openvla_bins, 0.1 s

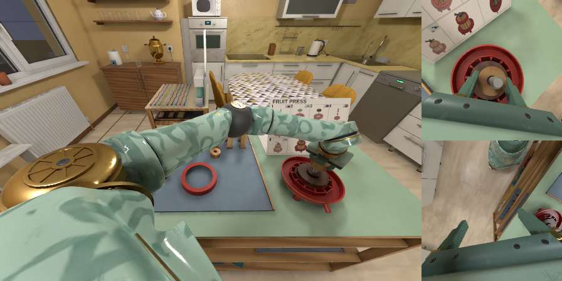R 414 201 50, 0 77 64, -65 -49 59, 110. L 428 85 545, 39 47 79, 61 51 -60, 54. Base. Head 50 40. Camera 565, 0 -77 -64

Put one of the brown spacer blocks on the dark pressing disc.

128 128 128 128 128 128 255 128 134 133 128 128 128 103 128 128 128 128 128
